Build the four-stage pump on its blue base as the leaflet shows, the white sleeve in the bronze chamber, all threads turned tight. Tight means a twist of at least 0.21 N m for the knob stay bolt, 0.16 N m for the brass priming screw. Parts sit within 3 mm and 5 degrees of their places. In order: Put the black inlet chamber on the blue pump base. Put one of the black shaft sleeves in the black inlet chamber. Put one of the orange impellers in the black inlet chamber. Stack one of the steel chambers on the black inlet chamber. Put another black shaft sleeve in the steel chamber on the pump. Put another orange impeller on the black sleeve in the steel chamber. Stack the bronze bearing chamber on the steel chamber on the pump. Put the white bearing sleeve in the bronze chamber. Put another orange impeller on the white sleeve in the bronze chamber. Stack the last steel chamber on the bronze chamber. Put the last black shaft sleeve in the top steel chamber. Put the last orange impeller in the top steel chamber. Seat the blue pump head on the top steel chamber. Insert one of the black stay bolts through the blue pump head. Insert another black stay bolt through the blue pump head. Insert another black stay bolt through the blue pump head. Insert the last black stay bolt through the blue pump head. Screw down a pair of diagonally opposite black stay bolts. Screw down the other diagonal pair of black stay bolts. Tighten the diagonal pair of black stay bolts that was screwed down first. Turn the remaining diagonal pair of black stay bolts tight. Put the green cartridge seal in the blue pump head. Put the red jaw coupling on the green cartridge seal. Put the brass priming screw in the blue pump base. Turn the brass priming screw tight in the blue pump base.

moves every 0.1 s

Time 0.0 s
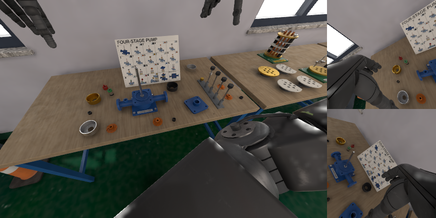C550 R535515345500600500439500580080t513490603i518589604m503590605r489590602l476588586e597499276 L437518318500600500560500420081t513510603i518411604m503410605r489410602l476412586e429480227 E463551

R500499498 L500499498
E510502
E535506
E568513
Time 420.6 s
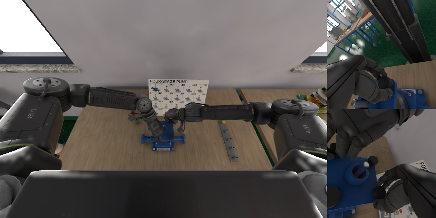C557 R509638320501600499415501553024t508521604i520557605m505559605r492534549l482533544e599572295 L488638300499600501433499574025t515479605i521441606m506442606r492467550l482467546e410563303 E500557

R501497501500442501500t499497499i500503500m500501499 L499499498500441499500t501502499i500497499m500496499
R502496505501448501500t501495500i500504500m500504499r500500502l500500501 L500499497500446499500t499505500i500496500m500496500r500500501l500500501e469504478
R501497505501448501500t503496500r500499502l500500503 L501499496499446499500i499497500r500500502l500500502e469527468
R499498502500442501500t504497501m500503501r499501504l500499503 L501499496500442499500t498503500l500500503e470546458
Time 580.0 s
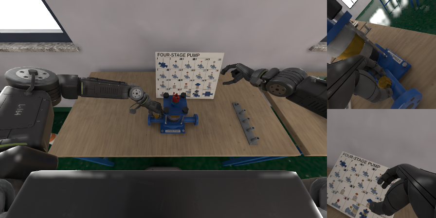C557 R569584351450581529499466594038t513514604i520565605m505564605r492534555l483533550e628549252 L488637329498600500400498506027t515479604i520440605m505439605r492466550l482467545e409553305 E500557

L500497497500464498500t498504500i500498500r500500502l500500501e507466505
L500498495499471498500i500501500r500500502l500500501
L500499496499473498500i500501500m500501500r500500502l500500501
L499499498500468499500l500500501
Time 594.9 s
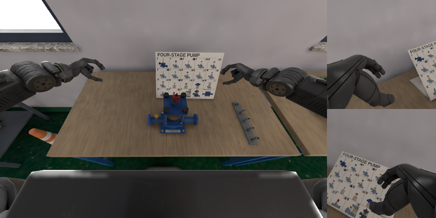C557 R569584351450581529498466594038t513514604i520565605m505564605r492534555l483533550e628549252 L429579349550581530501534406045t513490605i520432605m506432605r492466555l482467550e371548248 E500557

hold
hold
hold
hold
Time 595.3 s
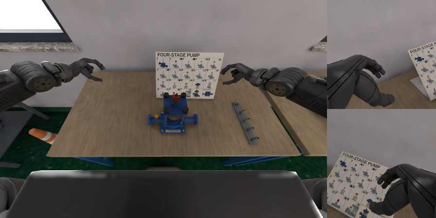C557 R569584351450581529498466594038t513514604i520565605m505564605r492534555l483533550e628549252 L429579349550581530501534406045t513490605i520432605m506432605r492466555l482467550e371548248 E500557

done
